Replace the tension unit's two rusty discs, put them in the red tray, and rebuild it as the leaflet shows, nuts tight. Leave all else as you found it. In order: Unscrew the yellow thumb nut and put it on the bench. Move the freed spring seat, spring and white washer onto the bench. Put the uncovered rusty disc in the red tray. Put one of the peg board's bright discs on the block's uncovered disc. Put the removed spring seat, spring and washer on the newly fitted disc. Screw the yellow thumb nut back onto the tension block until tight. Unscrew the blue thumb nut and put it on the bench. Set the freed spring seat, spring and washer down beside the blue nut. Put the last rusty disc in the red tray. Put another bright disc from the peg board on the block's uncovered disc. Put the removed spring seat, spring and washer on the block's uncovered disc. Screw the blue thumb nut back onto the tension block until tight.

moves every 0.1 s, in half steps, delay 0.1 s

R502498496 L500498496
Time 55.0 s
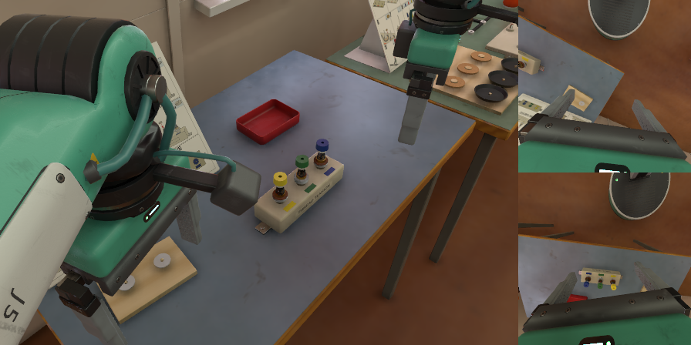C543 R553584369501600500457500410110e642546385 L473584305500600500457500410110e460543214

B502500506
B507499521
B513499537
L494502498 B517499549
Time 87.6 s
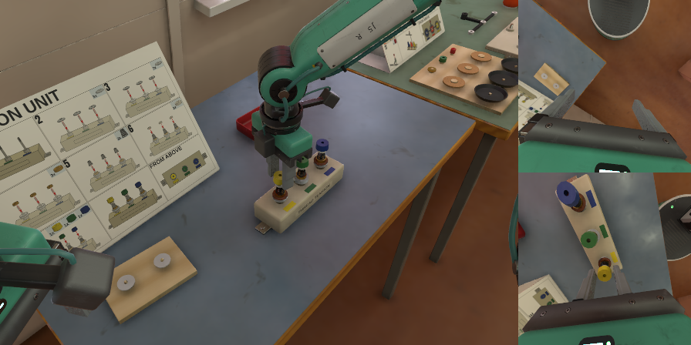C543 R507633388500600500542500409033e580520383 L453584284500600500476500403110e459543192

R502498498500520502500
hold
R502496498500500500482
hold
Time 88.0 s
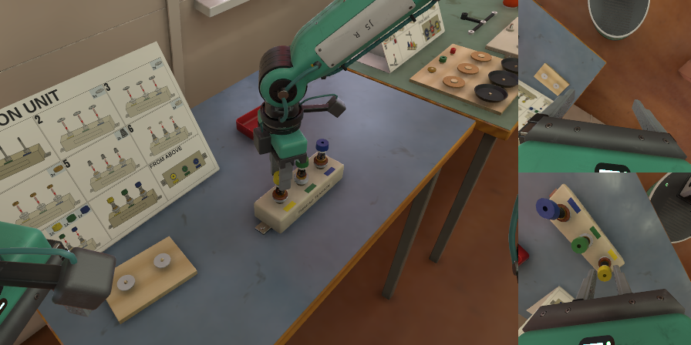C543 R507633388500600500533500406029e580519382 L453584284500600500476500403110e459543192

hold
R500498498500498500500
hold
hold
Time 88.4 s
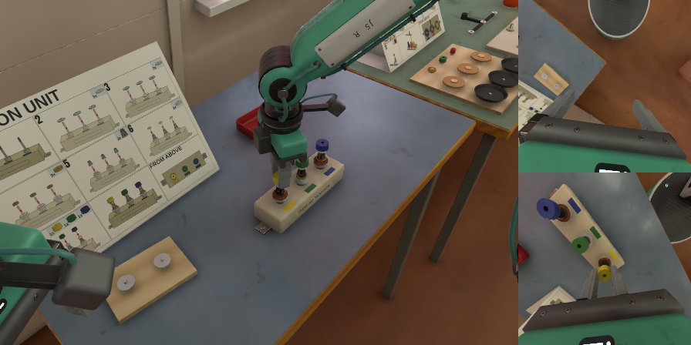C543 R507633388500600500534500406024e580519382 L453584284500600500476500403110e459543192

R500498498500456500500
R502498498500412500500
R502496498500398500500
R502498498500398500500
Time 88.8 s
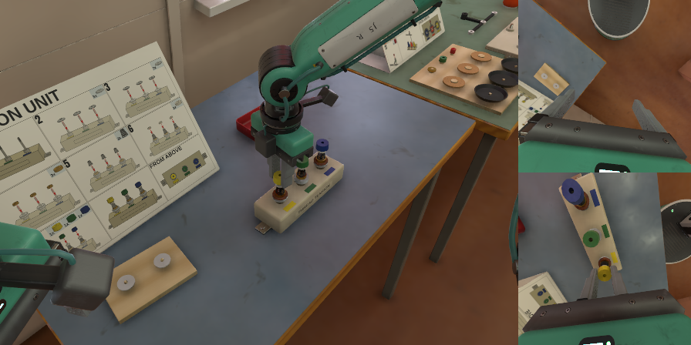C543 R507633388500600500570500428024e583523385 L453584284500600500476500403110e459543192

R502498498500398500500
R502496496500398500500
R502496496500396500500
R502496496502398500500
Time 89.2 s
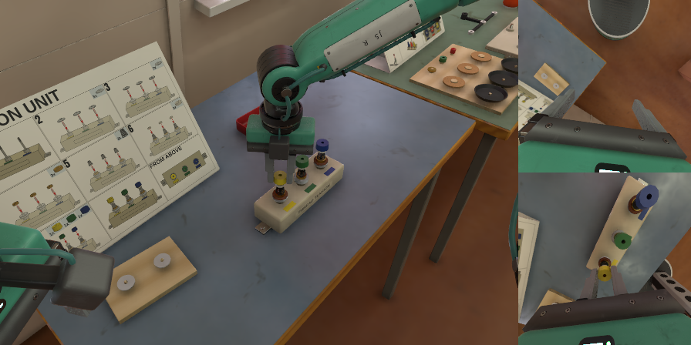C543 R507633388500600499600500499024e589533392 L453584284500600500476500403110e459543192

R504496496502398500500
R504496498500398500500
R504498498500398500500
R504498498502396500500
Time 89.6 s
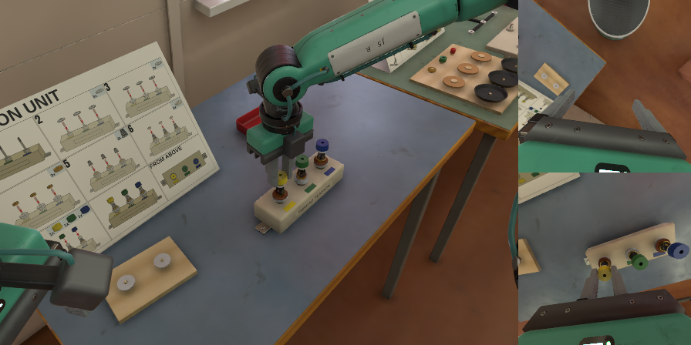C543 R507633388500600500564500577024e594545397 L453584284500600500476500403110e459543192

R504498498500398500500
R504498498500398500500
R506498498502398500500
R506498498502398500500
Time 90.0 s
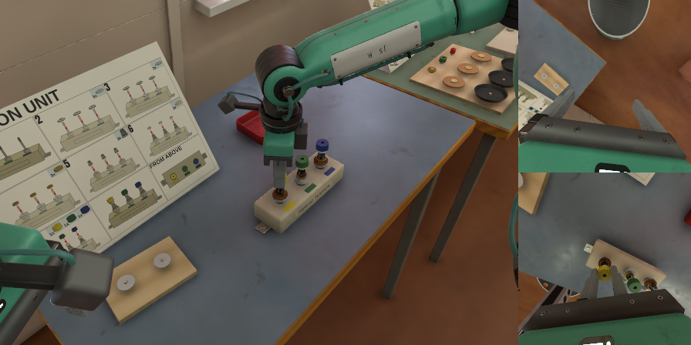C543 R507633388500600500501500600024e596551399 L453584284500600500476500403110e459543192

R506498498502396500500
R506498498502398500500
R506498498502398498500
R506498500502396500500
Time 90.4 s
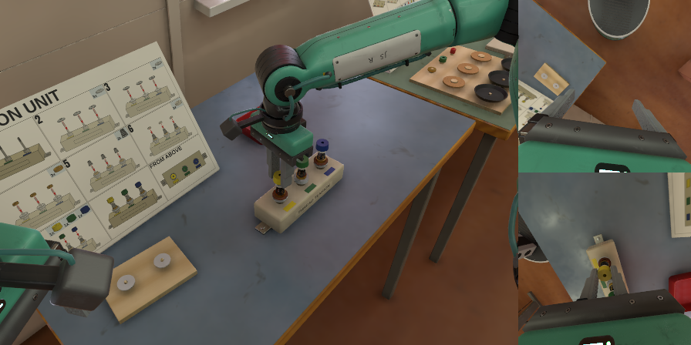C543 R507632388500600500423500564024e597559402 L453584284500600500476500403110e459543192

R506498500502398500500
R506498500502398500500
R506498500502396500500
R506498500502398500500
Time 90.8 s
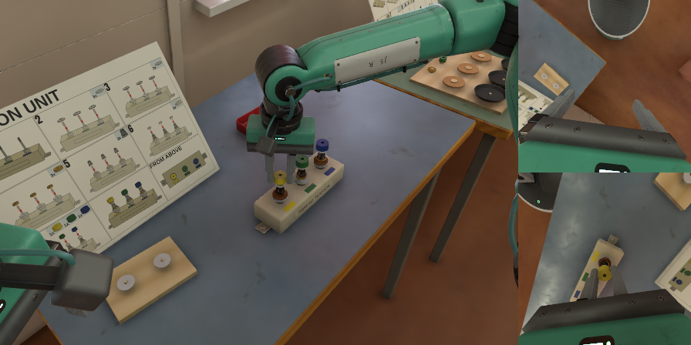C543 R507632388500600499400500500024e598563403 L453584284500600500476500403110e459543192

R506496500502396500500
R504496500502392500500
R504494498502392500500
R504496498502400500500
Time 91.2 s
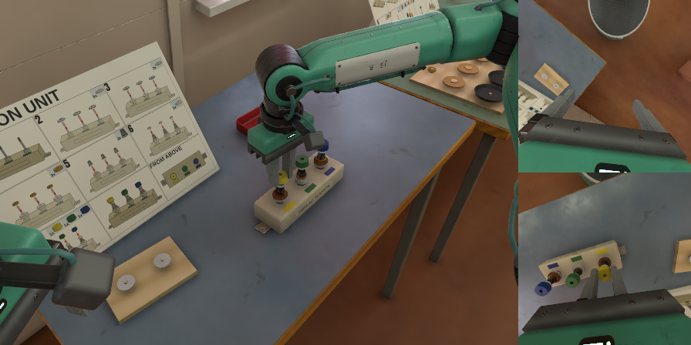C543 R507632388500600500431500427024e599568404 L453584284500600500476500403110e459543192

R504496498500438500500
R504498498500480500500
R504498498
hold
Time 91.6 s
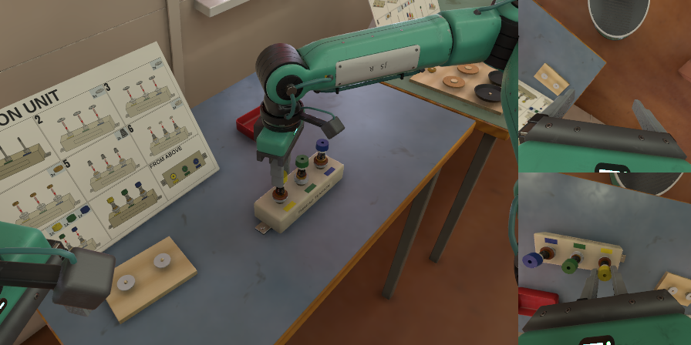C543 R507632388500600500463500407024e599570404 L453584284500600500476500403110e459543192

R504494498
R504484498
R500472496
R487464489
R470464478500498500500
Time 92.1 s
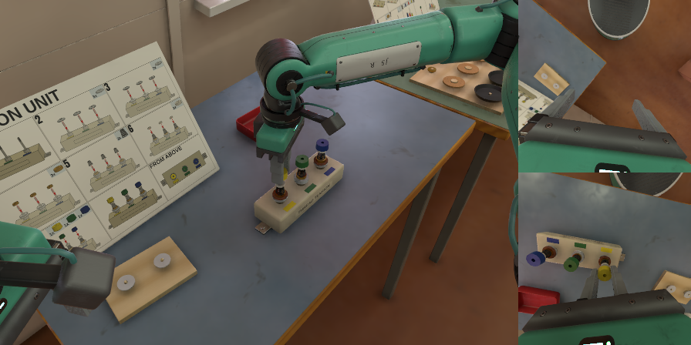C543 R507629388499600500463500407024e599568404 L453584284500600500476500403110e459543192

R443476460e423388478
R422492446
R414504442500498500500
R418512444
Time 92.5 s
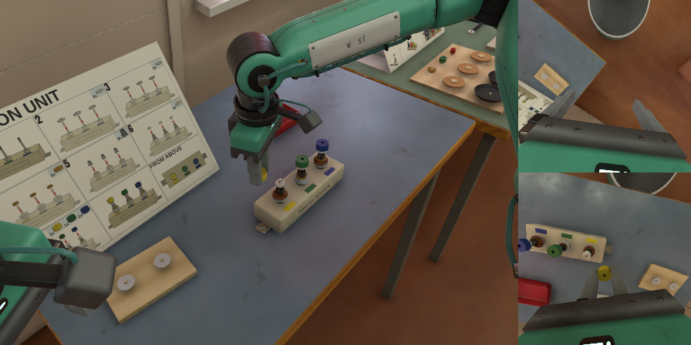C543 R495624381501600500463501407024e583547399 L453584284500600500476500403110e459543192

R435532455498498504500
R458552469
R479564484
R492570493
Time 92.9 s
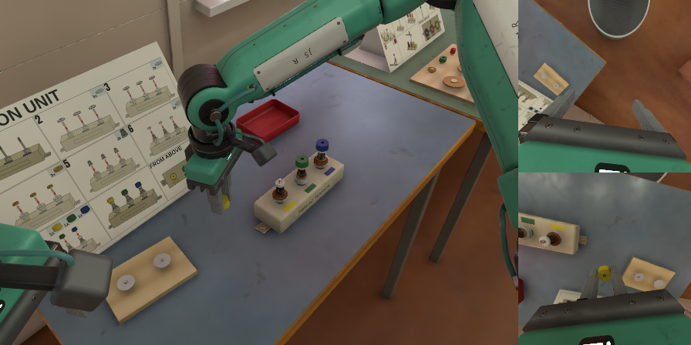C543 R480632371501600500465500406024e563540395 L453584284500600500476500403110e459543192

R500572496
R502572498e460512495
R502562498502498500500
R502548498
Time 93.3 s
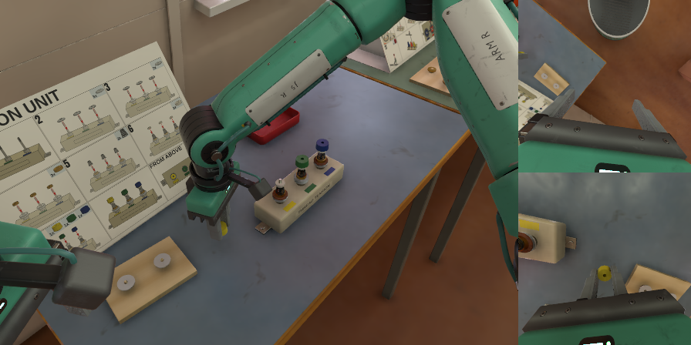C543 R479648370500600499465499406024e554543394 L453584284500600500476500403110e459543192

R504532498
R502516500
R502506500
hold
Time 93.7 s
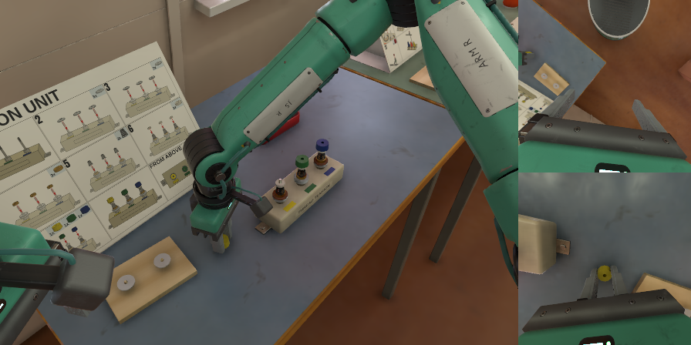C543 R479656370500600500466500406024e550545394 L453584284500600500476500403110e459543192

hold
R500498498
hold
hold
